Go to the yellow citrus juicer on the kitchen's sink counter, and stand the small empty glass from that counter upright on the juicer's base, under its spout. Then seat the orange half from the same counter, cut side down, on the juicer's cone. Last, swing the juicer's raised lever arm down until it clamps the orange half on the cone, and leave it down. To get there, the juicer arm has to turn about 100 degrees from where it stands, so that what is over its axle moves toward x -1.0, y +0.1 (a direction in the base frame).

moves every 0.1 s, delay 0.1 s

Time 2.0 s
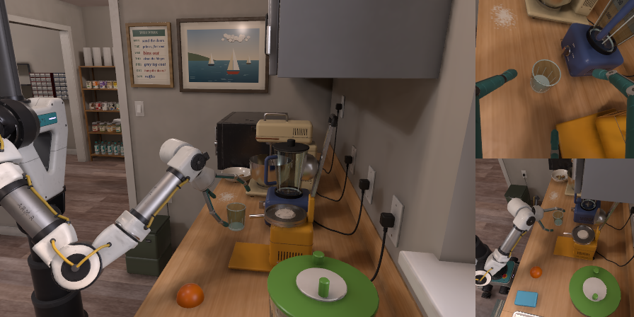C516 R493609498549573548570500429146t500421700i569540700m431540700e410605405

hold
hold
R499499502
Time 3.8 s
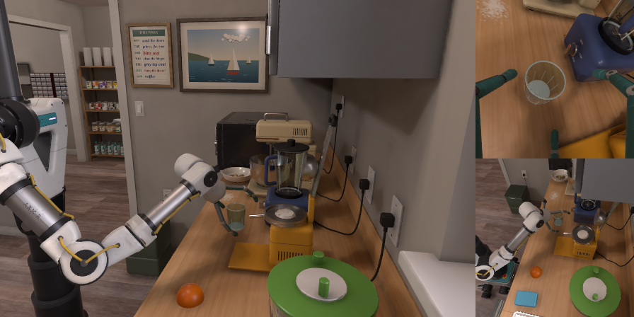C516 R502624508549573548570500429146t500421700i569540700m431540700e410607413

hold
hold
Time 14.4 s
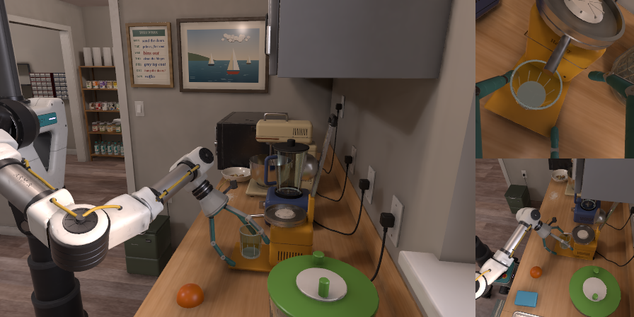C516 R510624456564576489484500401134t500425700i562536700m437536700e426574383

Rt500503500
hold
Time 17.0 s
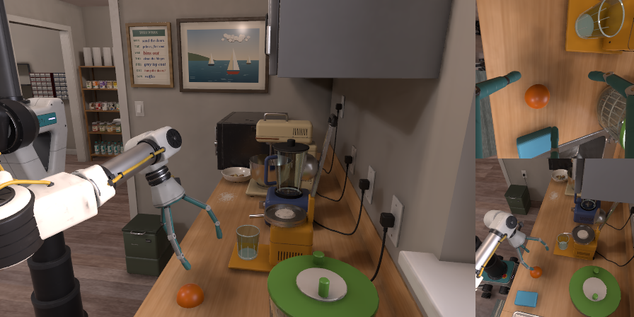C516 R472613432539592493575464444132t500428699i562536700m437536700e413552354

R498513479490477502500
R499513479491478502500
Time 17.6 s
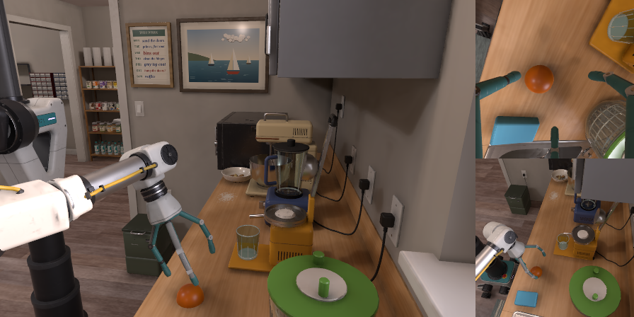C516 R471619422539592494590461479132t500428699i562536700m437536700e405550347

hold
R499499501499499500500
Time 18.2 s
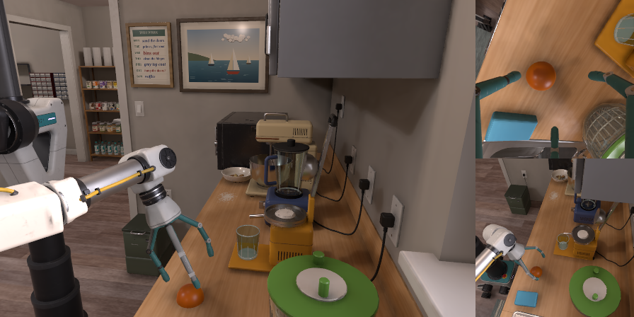C516 R471620420539592493591460485132t500428699i562536700m437536700e404550346

Ri480489501m520489501
Ri483490501m517490501
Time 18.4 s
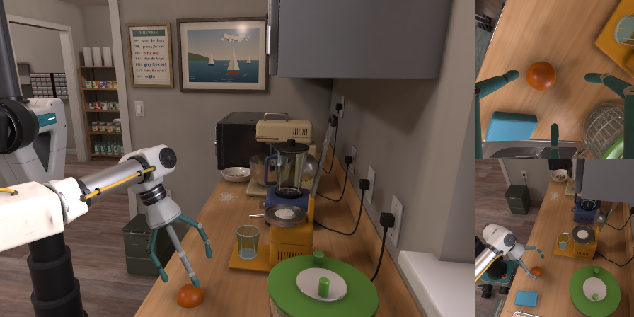C516 R471620420539592493591461485119t500423699i552530700m447530700e404550346

Ri485491500m515491500
Ri486491500m514491500
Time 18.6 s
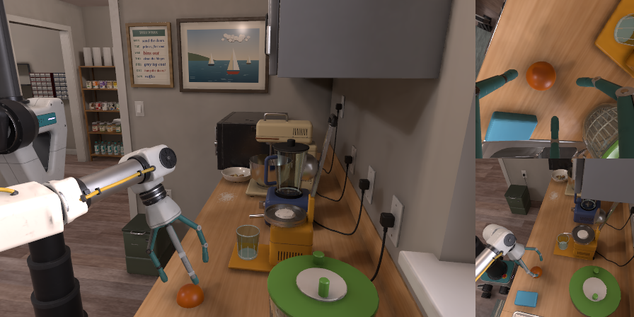C516 R471620420539592493591461485102t500422699i540524701m459524701e404550346

Ri486492500m514492500
Ri487492500m513493500
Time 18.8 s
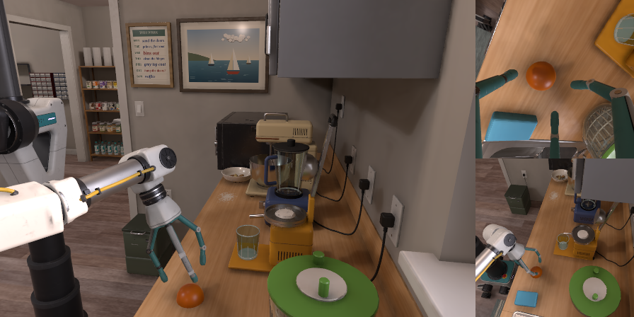C516 R471620420539592493591460485087t500422699i531518701m469518701e404550346

Ri487492499m513493499
Ri489494499m511494499
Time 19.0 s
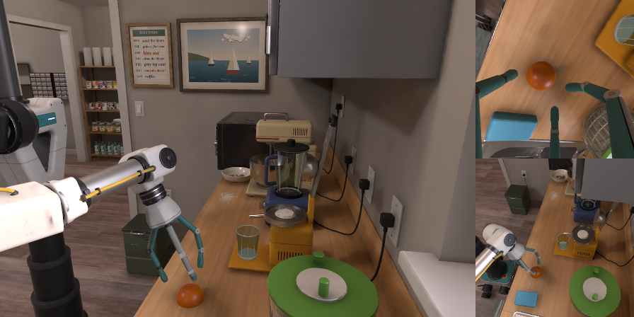C516 R471620420539592493591460485074t500422699i522513701m477513701e404550346

hold
hold
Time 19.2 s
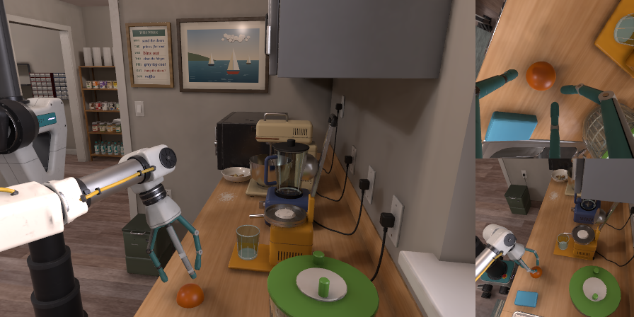C516 R471620420539592493591460485062t500422699i515508700m485509700e404550346

Rm501499500
hold
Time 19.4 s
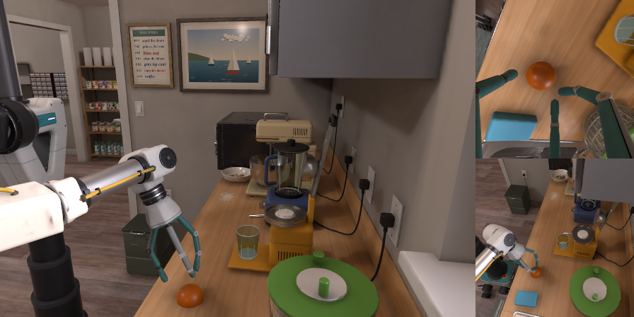C516 R471620420539592493591461485057t500422699i512507700m488507700e404550346

R502500501500500502500
R506503501501500506500
R511508501502500511500
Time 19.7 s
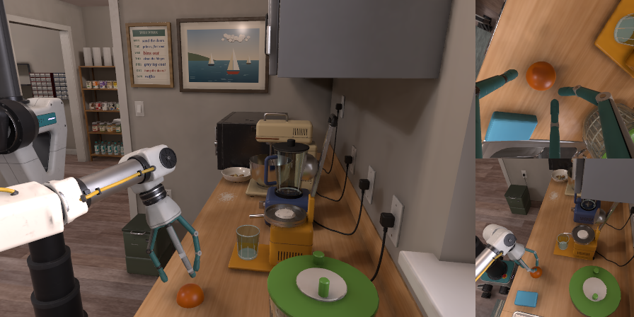C516 R471620420539592493591461485057t500422699i512507700m488507700e404550346

R515514501503500515500
R517519500503500517500
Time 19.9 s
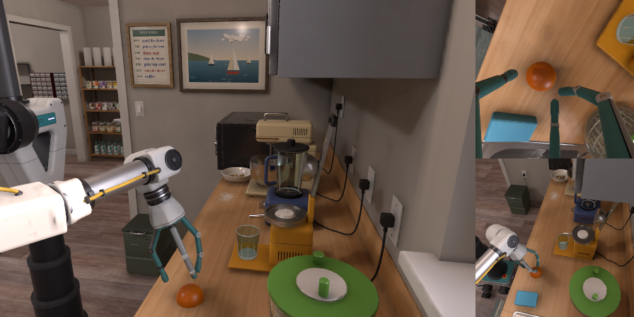C516 R473622420534594494593466485057t500422699i512507700m488507700e405551347

R517522500503500518500
R512525500503500516500
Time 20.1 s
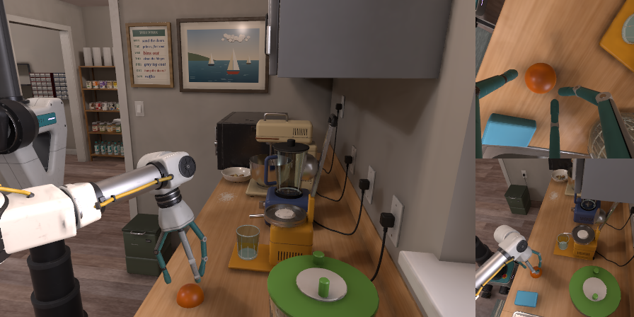C516 R475625420525597496595475484057t500422699i512507700m488507700e408552349

R506528501502500514500
R494525502502500511500
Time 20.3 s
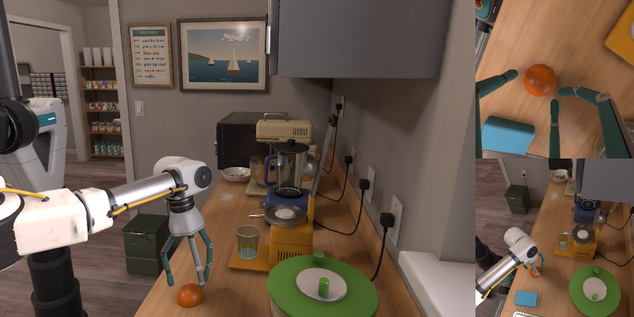C516 R477629420515599498597485484057t500422699i512507700m488507700e411553352

R481517504
R470508505
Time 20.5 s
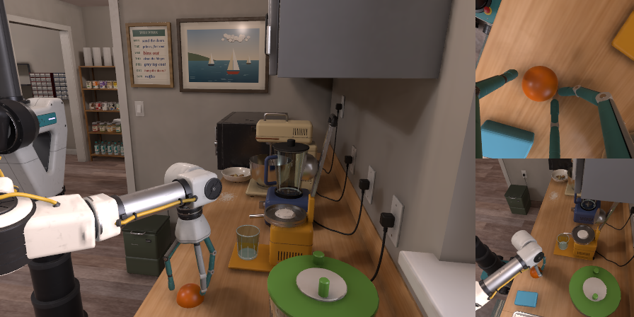C516 R477634420508600499598492483057t500422699i512507700m488507700e412555354

R464502506500500500500
R462500506499500499500
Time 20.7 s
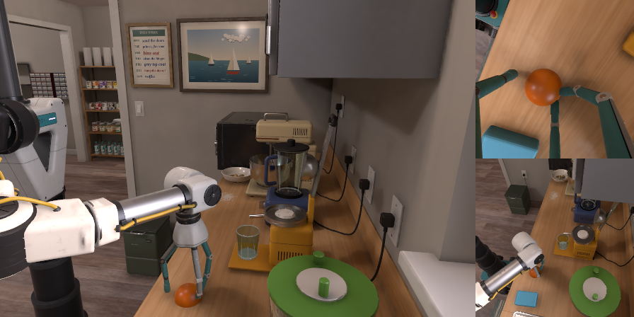C516 R473636421506600500598494483057t500422699i512507700m488507700e411556354

R462500507499500498500i500499499m501499499
R466500506499500497500i500498499m501498499
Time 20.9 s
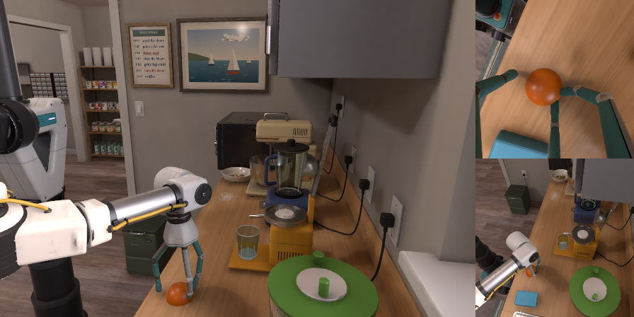C516 R467636422506600499598494483057t500422699i511507700m488507700e409557352

R473500505499500495500i500497499
R480500504499500493500
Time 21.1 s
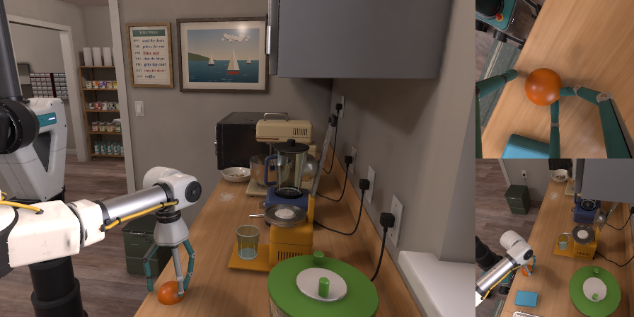C516 R461636423508600499598492483057t500422699i512507699m489507699e407557350

R486500504499500493500i499498500
R489500503499500493500
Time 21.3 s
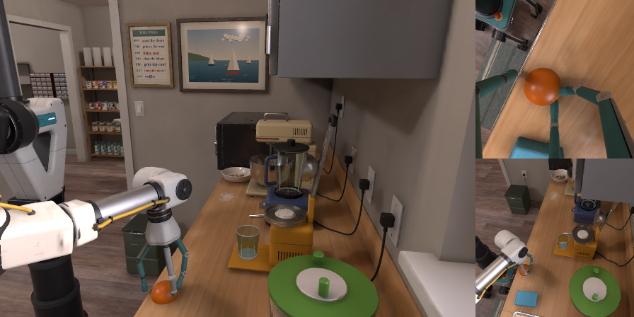C516 R458636423511599498598488484056t500422699i512506699m489506699e405557348

R491500503499500493500
R491500502499500493500
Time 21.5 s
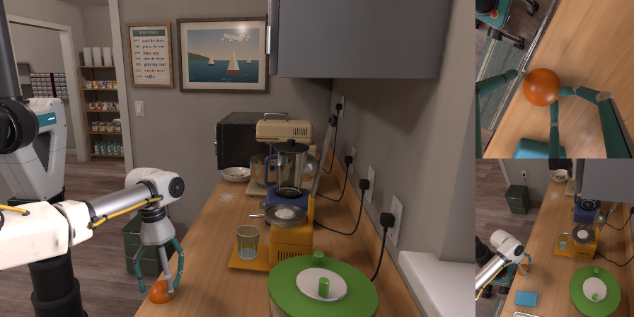C516 R456636423516599498597484484056t500422699i511505699m489506699e404557348

R491500502499500493500
R492500502499500493500
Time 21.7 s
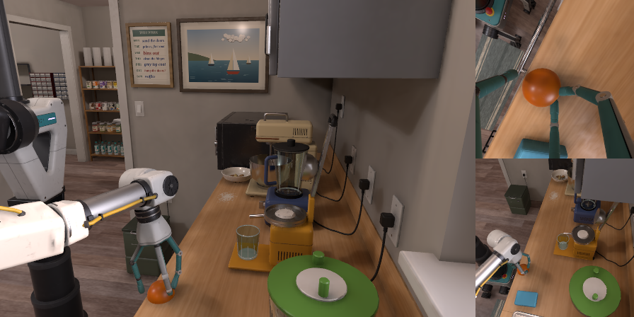C516 R455636424519598497597480484056t500422699i511505699m489506699e402557347

R492500503499500494500
R492500503499500494500
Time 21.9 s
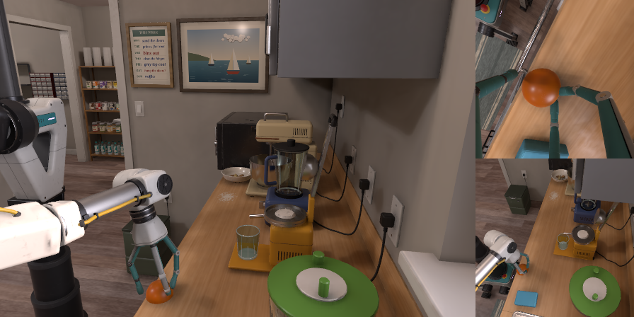C516 R455636424523597497596476484056t500422699i511505699m489506699e401557346

R493501502499500495500
R495500501499500496500
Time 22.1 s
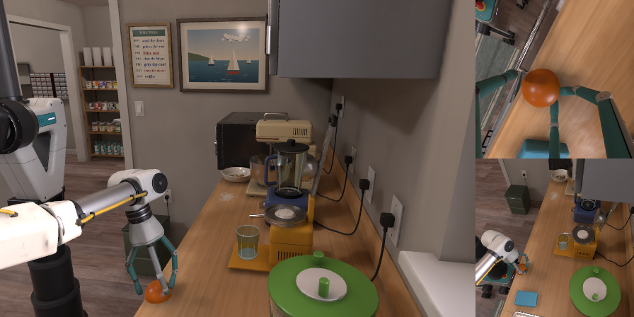C516 R454636424527596496595473484056t500422699i511505699m489506699e401557346

hold
R498500501
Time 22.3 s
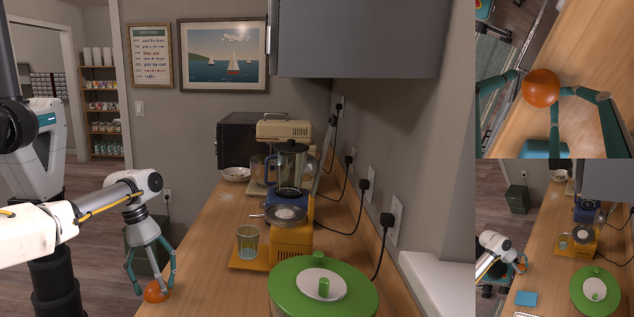C516 R453636424529596496594470484056t500422699i511506699m489506699e400557345

hold
hold
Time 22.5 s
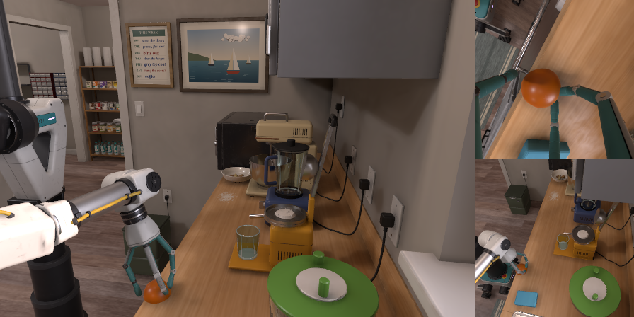C516 R453636424530595495594470484056t500422699i511506699m489506699e400557345

Rt500511501i500501501m500501501
Rt500519502i500502501m499501501
Rt500519502i500503501m499501502
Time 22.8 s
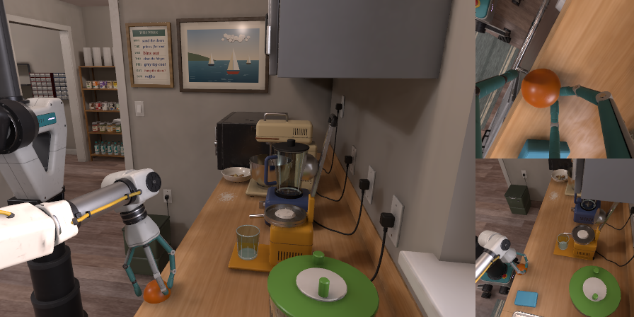C516 R453636424530595495594470484055t500425700i512506699m489506699e400557345

Rt500519500i499501500
Rt500519500i499499499m500498500
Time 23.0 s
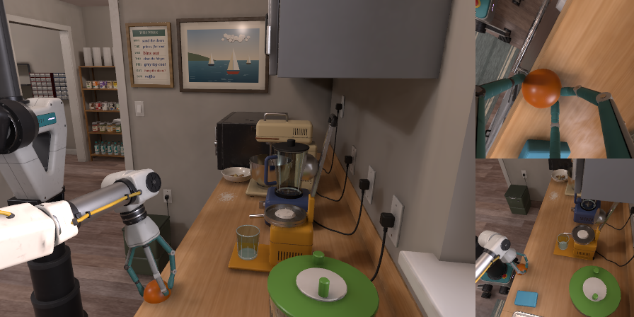C516 R453636424530595495594470484048t500437701i512509700m488508700e400557345

Rt500519499i499495498m501495498
Rt500519499i499489497m502490496
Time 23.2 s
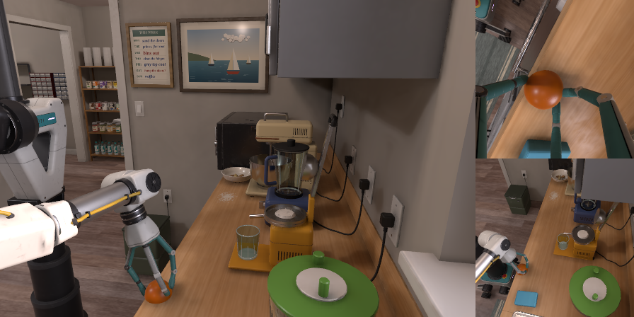C516 R453636424530595495594470484047t500443701i512512700m487511701e400557345

Rt500518499i498485497m502486496
Rt500518499i496483497m505483496
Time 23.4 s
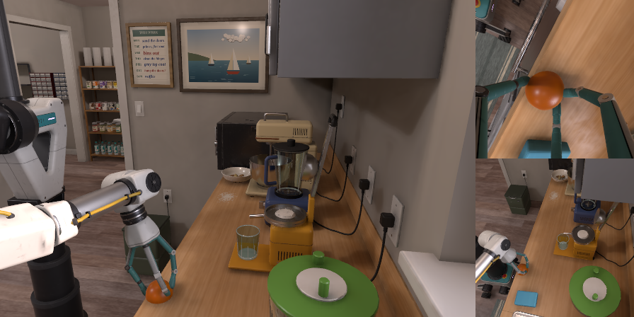C516 R453637424530595495594470484046t500445701i512512700m487512700e400557345

hold
hold
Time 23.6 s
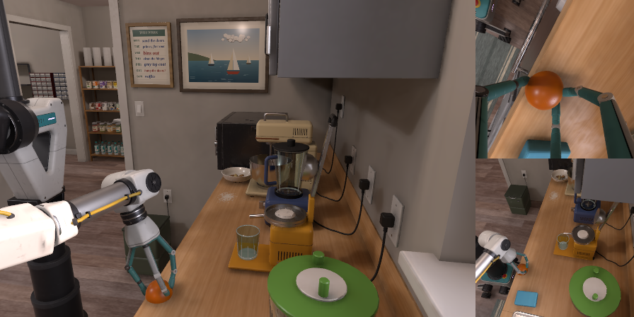C516 R453637424530595495594470484045t500445701i512510700m486510700e400557345

R498490502499500498500
R499480503499500497500
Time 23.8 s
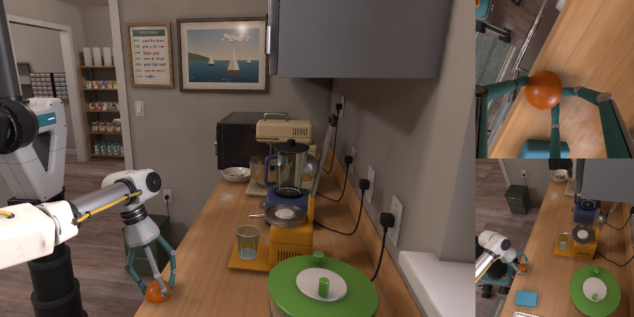C516 R453636424530595495594470484045t500445701i512509700m486509700e400557345

R503468506499500495500
R509460510499500494500
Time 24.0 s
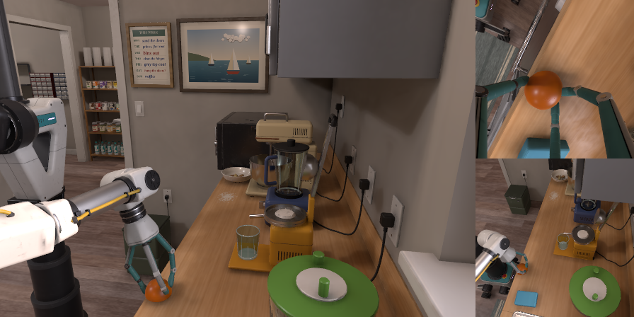C516 R453634424531595495594468484044t500445701i512508700m486509700e400557345

R520456518498500491500
R530455525498500489500
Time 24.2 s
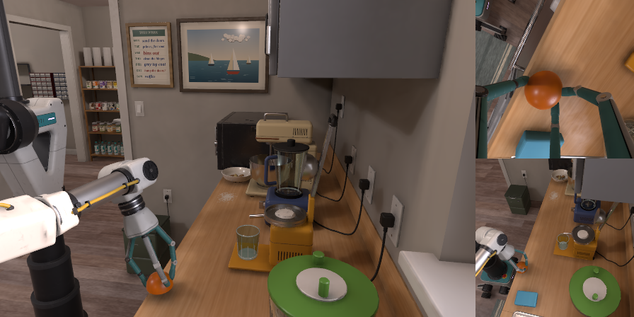C516 R454629425534594494593465485044t500445701i512508700m486509700e401555345

R538455531498500488500
R541455533498500488500
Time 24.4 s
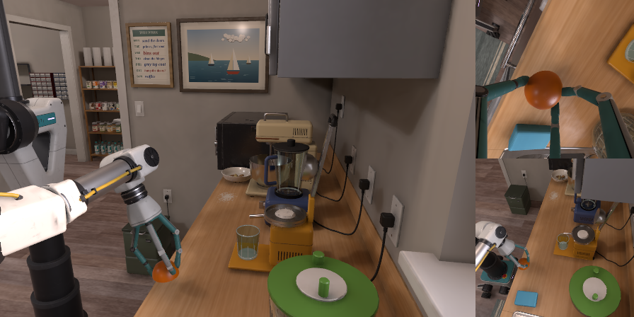C516 R459621428539592494590460485044t500445701i512508700m486509700e406553348

R543456534498500488500
R544458535498500488500
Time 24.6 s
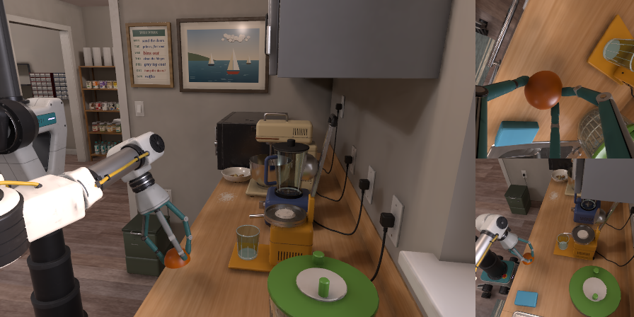C516 R466614433545589493588454485044t500445701i512508700m486509700e412551353

R546460535498500489500
R548461535498500490500
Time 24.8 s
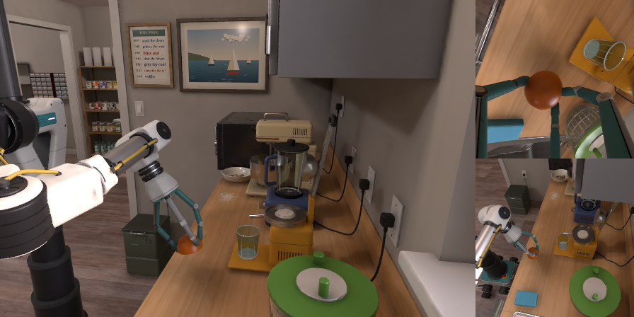C516 R474607438551586491585448486044t500445701i512508700m487509700e418549358

R549463534499500492500
R550464535499500494500
